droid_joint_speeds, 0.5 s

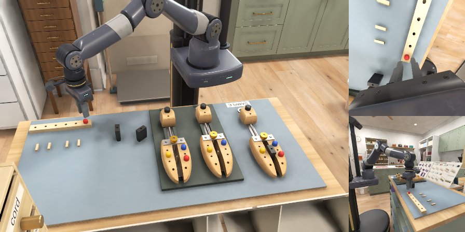R joints 66 64 38 0 78 0, 318 -584 76, 0 0 -100, -91 -40 0, 24. Torso joints 541. Base. Camera 1218 -551 766, -72 25 -64, 32 95 1

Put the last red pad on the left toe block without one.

[0.00, 0.03, -0.03, 0.00, 0.01, 0.01, 0.78, 0.000, 0.000, 0.000, 0.000]
